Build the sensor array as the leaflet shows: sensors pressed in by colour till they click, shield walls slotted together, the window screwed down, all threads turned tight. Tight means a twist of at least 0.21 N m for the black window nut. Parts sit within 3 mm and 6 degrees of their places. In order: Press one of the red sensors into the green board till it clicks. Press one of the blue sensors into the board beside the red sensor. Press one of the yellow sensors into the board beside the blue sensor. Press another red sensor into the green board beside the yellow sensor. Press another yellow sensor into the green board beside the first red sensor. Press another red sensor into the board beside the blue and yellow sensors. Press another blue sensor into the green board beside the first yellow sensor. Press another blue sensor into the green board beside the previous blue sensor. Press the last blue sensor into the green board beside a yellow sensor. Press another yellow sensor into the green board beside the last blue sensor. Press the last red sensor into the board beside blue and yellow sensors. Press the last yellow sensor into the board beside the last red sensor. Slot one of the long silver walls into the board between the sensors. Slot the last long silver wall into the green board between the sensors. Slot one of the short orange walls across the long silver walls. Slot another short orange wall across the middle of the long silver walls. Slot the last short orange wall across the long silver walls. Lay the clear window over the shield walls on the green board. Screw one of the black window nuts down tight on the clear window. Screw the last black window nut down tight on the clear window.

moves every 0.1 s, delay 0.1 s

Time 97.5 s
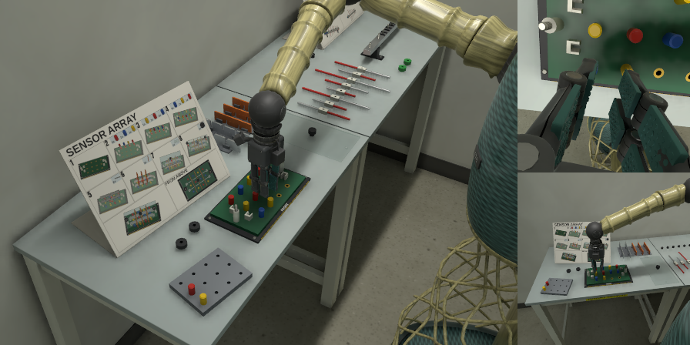C540 R502735518500600500566500575024e556643617

R473498455
R473500455500501500500
R473501456
R472501456
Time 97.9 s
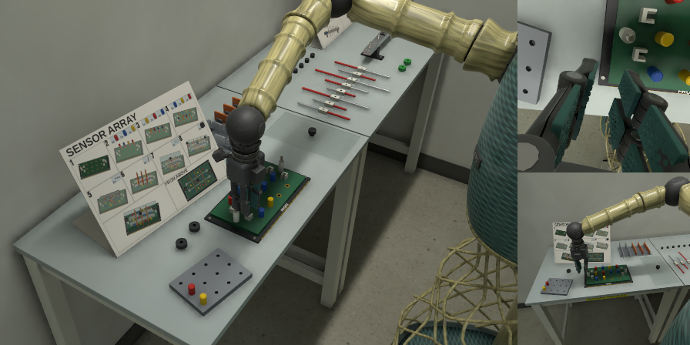C540 R490735499501600500567499574024e545644598

R472500456499501501500
R473500455
R473501456500501501500
R473501456500501501500
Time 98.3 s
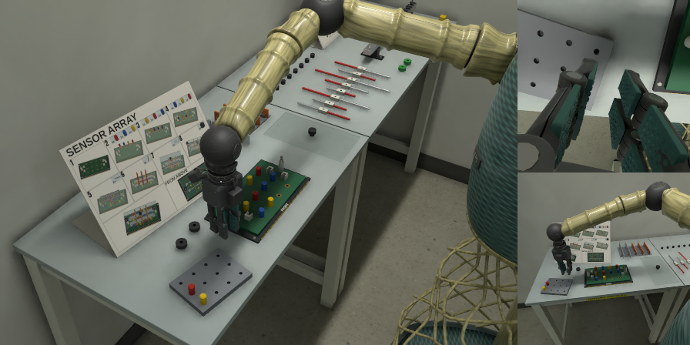C540 R479735482501600500567499574024e539646582

R472501456
R474506458500501501500
R476514462
R482518472
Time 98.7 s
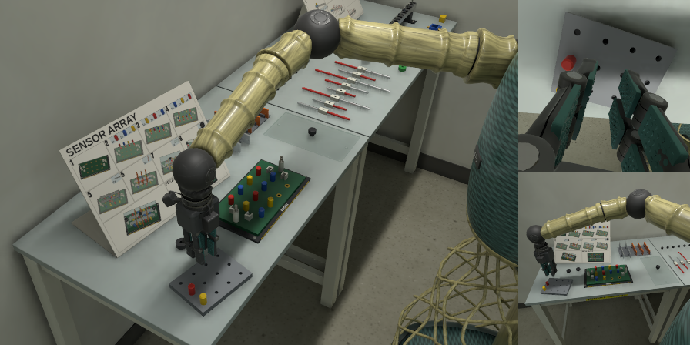C540 R466737461502600500568499573024e534653554

R491519486500501502500
R497514496
hold
hold
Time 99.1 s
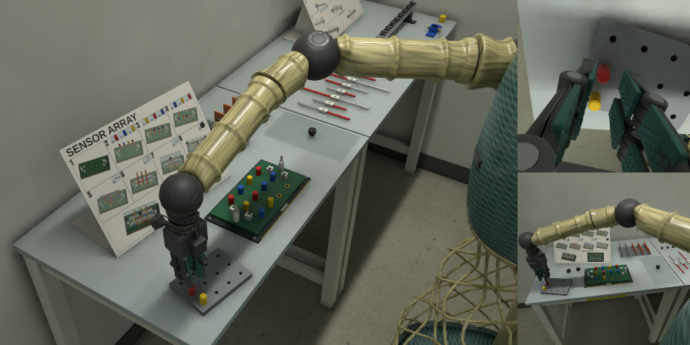C540 R463743456500600500569499572024e533658549

hold
hold
R500500501
R500500502
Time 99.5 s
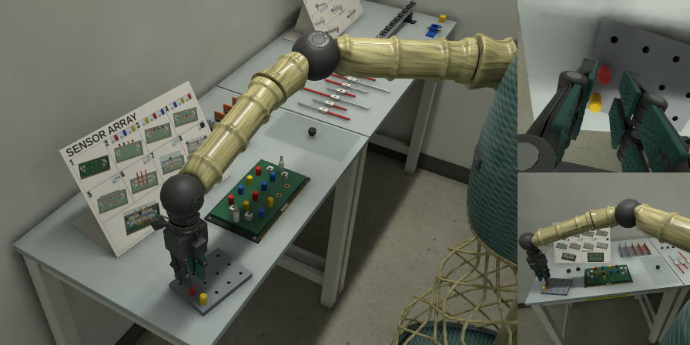C540 R463743456500600500569500572024e533657549

hold
hold
hold
R501506500
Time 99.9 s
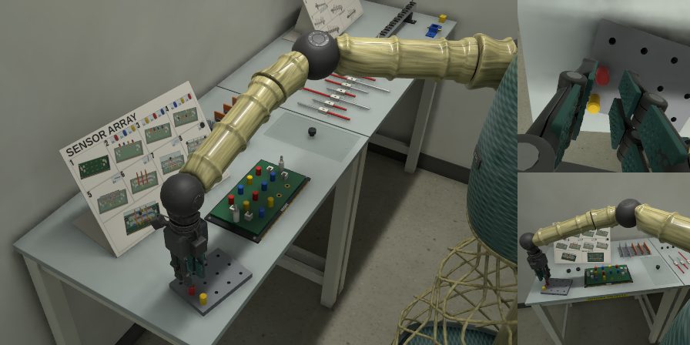C540 R463743456500600500569500572024e533657549

R501513500
R500519500
R500521499
R501518499
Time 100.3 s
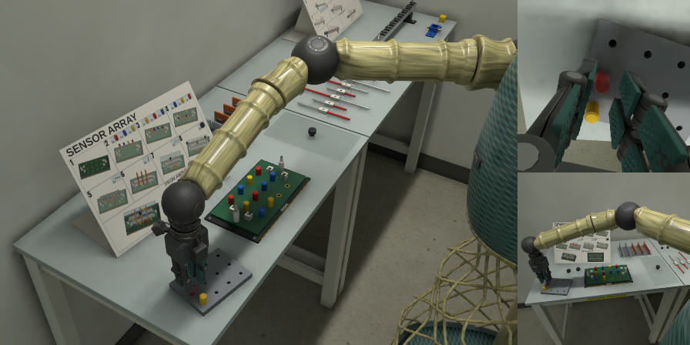C540 R463751456500600500569500572024e533662548

R501514500
R500507501
hold
hold
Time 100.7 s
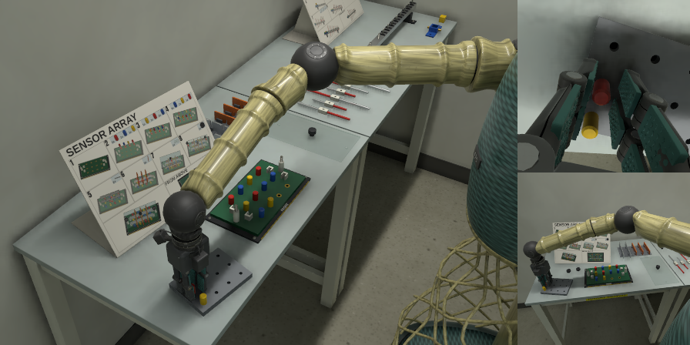C540 R463755456500600500569500572024e533664548

R500499500500500500476
hold
hold
hold
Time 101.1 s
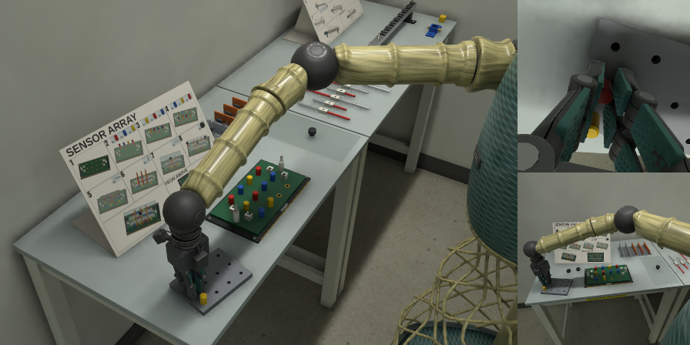C540 R463754456500600500569500572011e533664548

hold
hold
R500493500
R500483500
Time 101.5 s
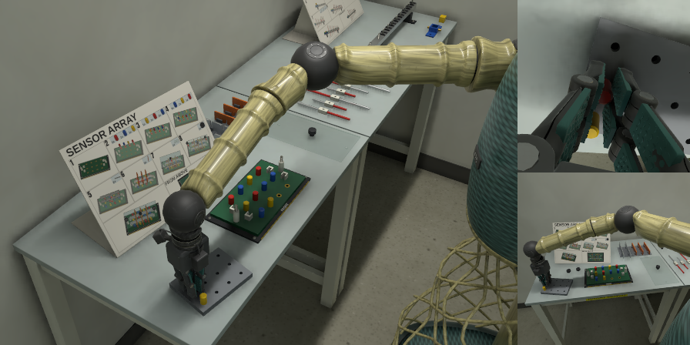C540 R463754456500600500569500572011e533664548

R502469502500499500500
R506460507500498500500
R512463519500497500500
R520473531500497499500
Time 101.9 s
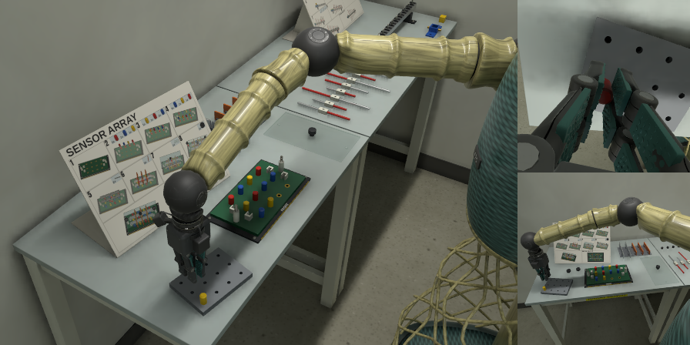C540 R465739460499600500567500574011e534653556

R525484540500497499500
R527493544500497499500
R528499544500497498500
R528501544500497498500
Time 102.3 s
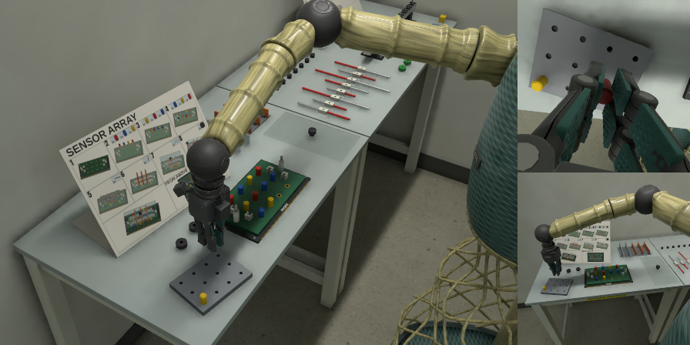C540 R475735476499600500564501577011e537648572

R527501545500496499500e515496550
R528500545500496499500e517496549
R529501545500497499500e518497546
R528501545501497499500e520497545
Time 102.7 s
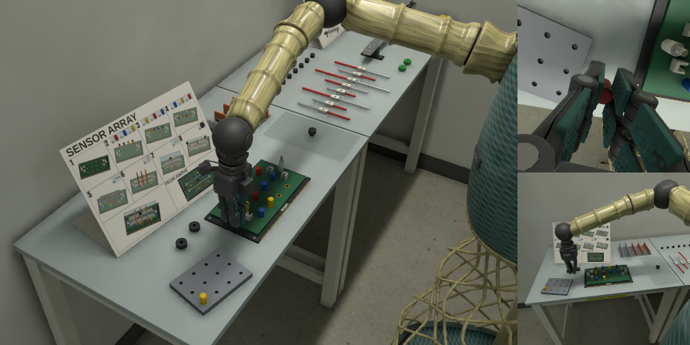C540 R487734495499600499560501580011e543645594

R528501545501497499500
R528501544500497499500
R528501544500497499500
R528501545501496499500
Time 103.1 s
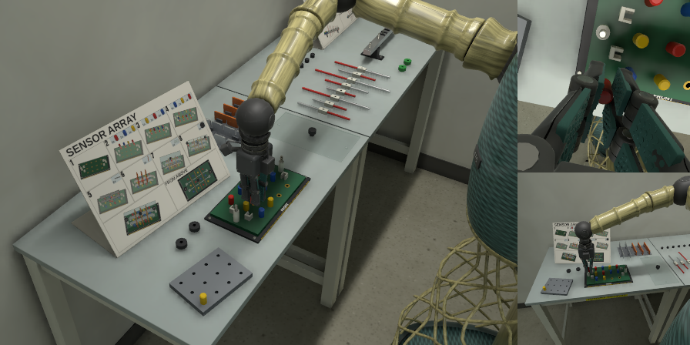C540 R499735514499600499556501583011e554643614

R528502545501496499500
R527504543500497499500
R524513539500497499500e527507533
R520522532501497499500e521513526
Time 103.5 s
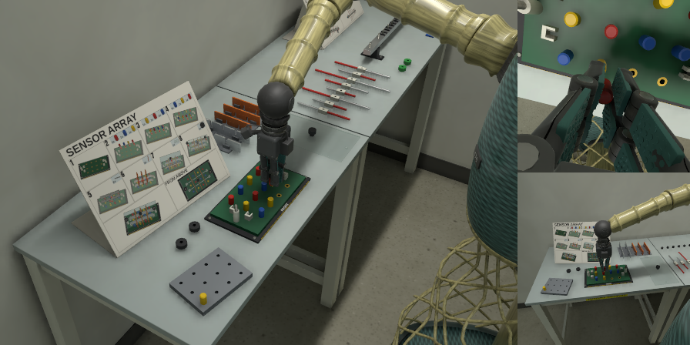C540 R513737535500600499551501586011e570643635

R512523519
R504518507500499500500
R501510500500499500500
hold
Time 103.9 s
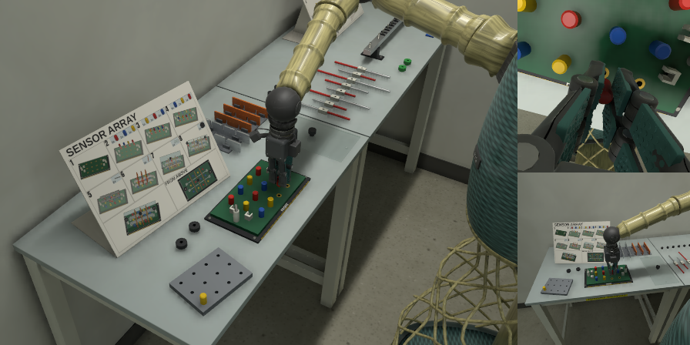C540 R516745540500600500550500587011e572647639

hold
hold
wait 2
R500499499
hold
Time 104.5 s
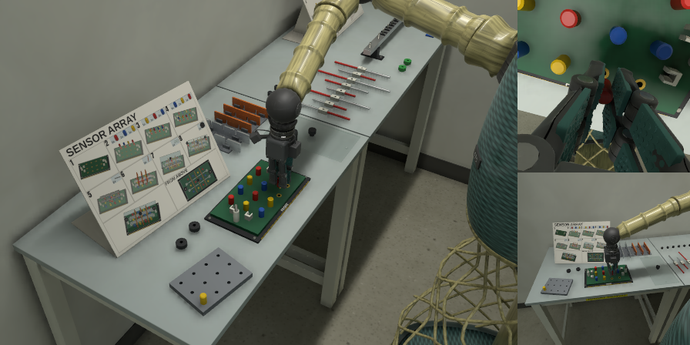C540 R516745540500600500550500587011e572647639

hold
R500500499
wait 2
R500506499
R499513500
R499516500500503500500
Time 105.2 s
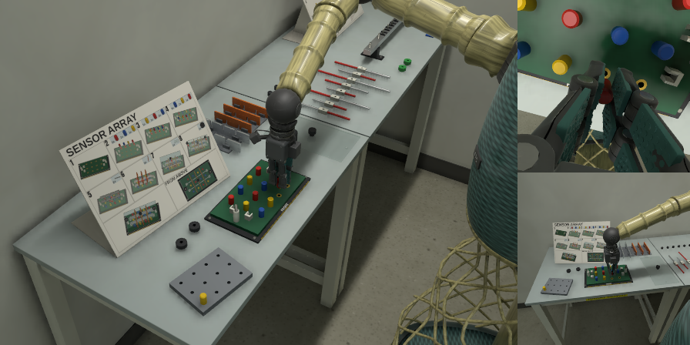C540 R516747540500600500549500587011e571648638

R500514500500506500500
R501511500500511500500
R501508500500515500500
R500506500500516500500e500506501
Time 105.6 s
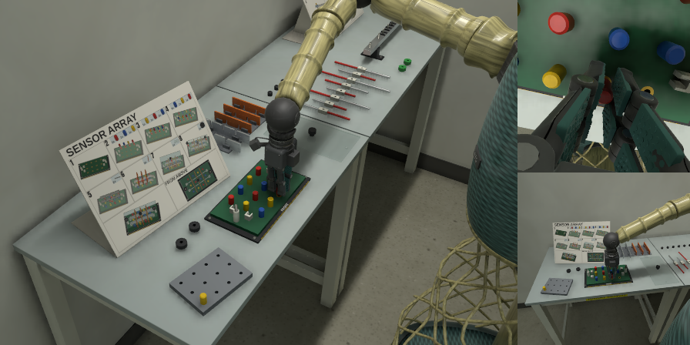C540 R516752540501600500560500580011e571650637

R500506499500515500500e500507501
R500506500500509500500
R500508499
hold
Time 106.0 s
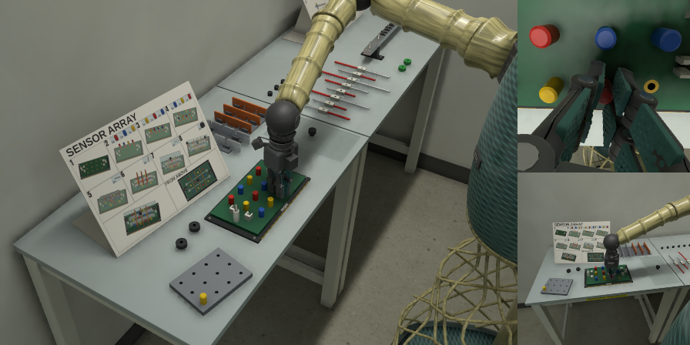C540 R516754540500600500573500569011e571652637

hold
R500505500
R500502500
R500499500
R500497499
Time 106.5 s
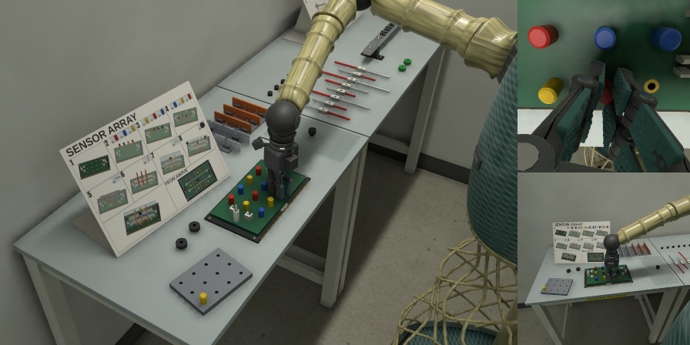C540 R516754540500600500573500568011e571652638

hold
hold
R500497499500500500513
hold
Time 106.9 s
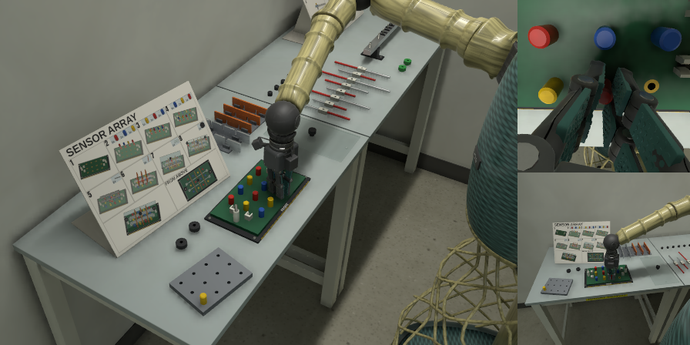C540 R516754540500600500573500569013e571652637

R500497500
hold
R500496500
R500489499
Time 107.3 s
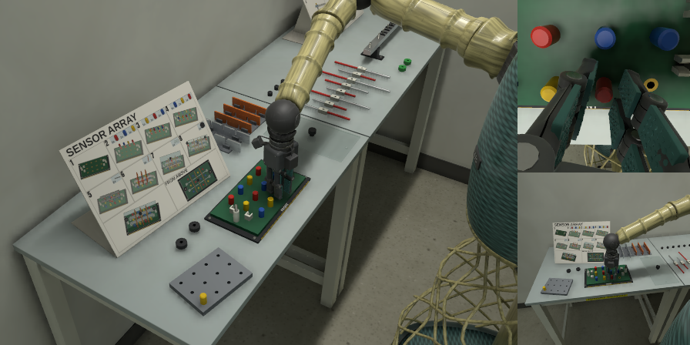C540 R516753540500600500573500569024e571651638

R500477498
R499466497
R494465489
R488472474500499500500e485489482
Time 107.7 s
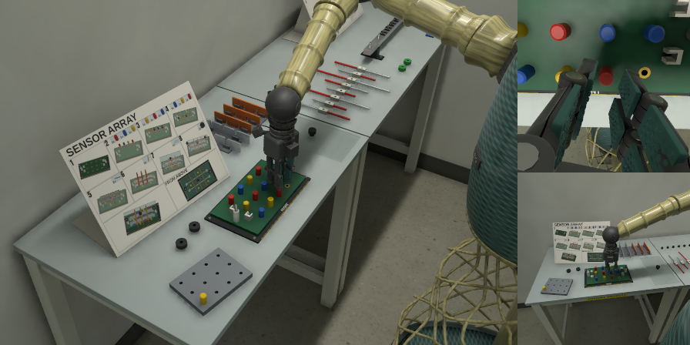C540 R515741539500600500573500569024e572646638

R481482461e475494471
R478492454e469498462
R477498452500499500500
R477499452
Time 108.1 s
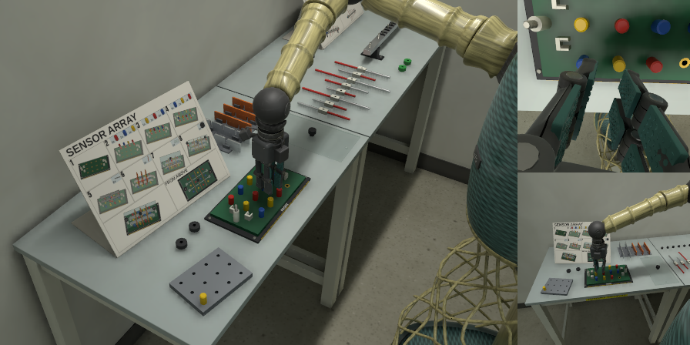C540 R507735522500600500572500569024e562643626

R477499452
R476500452
R476500452500499501500
R477500452e478509455
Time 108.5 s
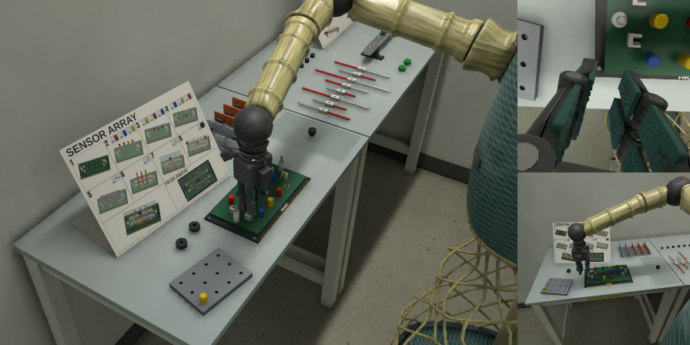C540 R495735499501600500571499570024e547643602

R477500453e480509454
R477500453499499501500
R477500452
R477500452500499501500
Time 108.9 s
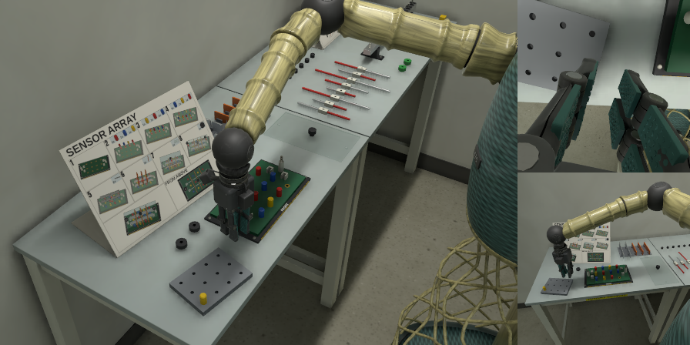C540 R486735481501600500570500571024e541646587

R476500452
R476501453
R477506455500499501500
R479513459
